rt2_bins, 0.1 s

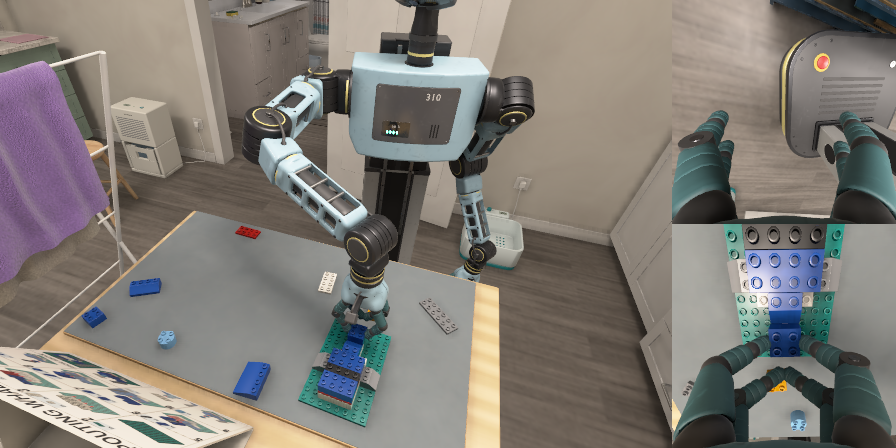R 540 -96 891, 0 0 -100, -27 -96 0, 25, tips 19 -19 130, 19 22 131, -19 5 126, -19 -5 126. L 59 268 469, 0 -18 -98, 0 -98 18, 112, tips 19 66 131, 19 -66 131, -19 -66 131, -19 66 131. Base. Camera 990 -122 1499, -78 -5 -62, -9 100 3

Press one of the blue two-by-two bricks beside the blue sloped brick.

0 128 128 127 128 128 128 232 128 128 128 128 128 128 128 128 128 128 128 128 128 128 128 128 128 128 0 128 128 128 128 128 128 128 128 128 128 128 128 128 128 128
